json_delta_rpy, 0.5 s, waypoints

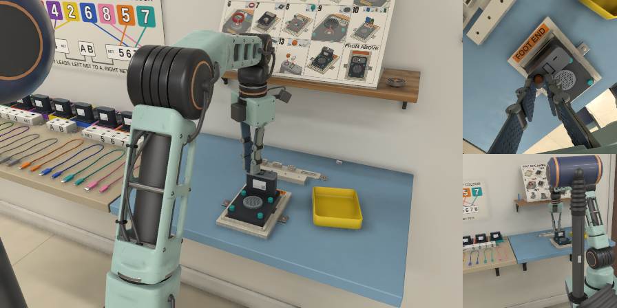R 503 158 115, 0 0 -100, -28 -96 0, 19. Base. Camera -148 -317 578, 68 56 -48, 63 -77 -1

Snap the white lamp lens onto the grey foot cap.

{"arm": {"position": {"x": 2.0, "y": -1.1, "z": 12.6}, "rotation": {"roll": -0.3, "pitch": -0.4, "yaw": 0.5}, "grip": 0.11}, "base": {"forward": 0.0, "left": -0.1, "turn_left": 0.0}}
